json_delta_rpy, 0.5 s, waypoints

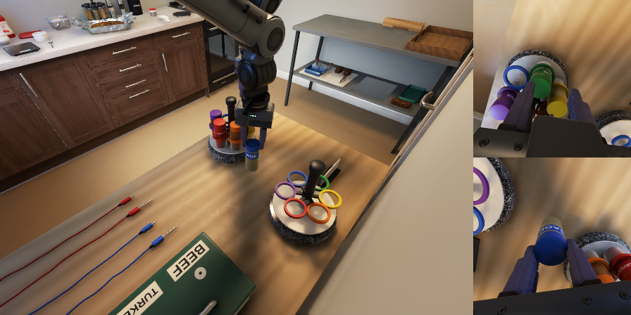R 429 -20 159, 1 0 -100, -85 -52 -1, 40. L 283 127 198, 0 0 -100, 97 26 0, 48. Base. Camera 738 -400 579, -50 50 -70, 71 70 -1

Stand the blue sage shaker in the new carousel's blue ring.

{"right": {"position": {"x": -53.3, "y": 27.0, "z": 108.2}, "rotation": {"roll": 0.1, "pitch": 0.4, "yaw": 5.8}, "grip": 0.01}, "left": {"position": {"x": 70.6, "y": 79.7, "z": 33.6}, "rotation": {"roll": -0.1, "pitch": 0.1, "yaw": 0.1}, "grip": 1.00}, "base": {"forward": 0.0, "left": -0.4, "turn_left": 0.0}}
